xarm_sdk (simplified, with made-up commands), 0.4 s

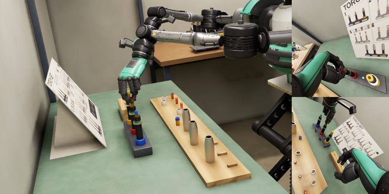R 531 -288 182, 0 0 -100, 85 52 0, 29, tips 15 25 124, 23 69 126, 6 69 125, -10 40 66, -21 39 59. L 648 1 142, 0 1 -100, -77 -64 -1, 7, tips 16 -35 124, 24 -57 125, 6 -57 125, -10 -41 57, -21 -40 52. Base. Camera 774 1106 519, -15 -93 -32, -97 20 -12
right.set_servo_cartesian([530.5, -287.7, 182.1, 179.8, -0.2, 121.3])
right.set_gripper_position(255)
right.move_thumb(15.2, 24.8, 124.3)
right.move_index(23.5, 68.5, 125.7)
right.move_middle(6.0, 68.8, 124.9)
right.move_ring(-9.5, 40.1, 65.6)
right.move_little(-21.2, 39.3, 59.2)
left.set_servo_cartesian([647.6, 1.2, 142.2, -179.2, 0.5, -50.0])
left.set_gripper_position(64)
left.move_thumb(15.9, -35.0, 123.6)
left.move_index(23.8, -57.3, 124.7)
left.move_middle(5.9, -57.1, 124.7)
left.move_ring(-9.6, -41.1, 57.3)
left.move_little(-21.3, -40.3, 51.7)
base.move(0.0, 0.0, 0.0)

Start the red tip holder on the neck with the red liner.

right.set_servo_cartesian([530.4, -288.0, 182.4, 179.8, -0.2, 121.3])
right.set_gripper_position(257)
right.move_thumb(15.3, 24.6, 124.4)
right.move_index(23.3, 68.5, 125.7)
right.move_middle(6.0, 68.9, 124.9)
right.move_ring(-9.6, 40.3, 66.0)
right.move_little(-20.9, 39.2, 59.2)
left.set_servo_cartesian([646.7, 1.9, 141.7, -180.0, 0.5, -95.4])
left.set_gripper_position(0)
left.move_thumb(15.2, -44.8, 120.7)
left.move_index(22.9, -50.7, 122.8)
left.move_middle(5.4, -51.2, 123.0)
left.move_ring(-10.6, -42.1, 56.3)
left.move_little(-21.4, -41.5, 50.5)
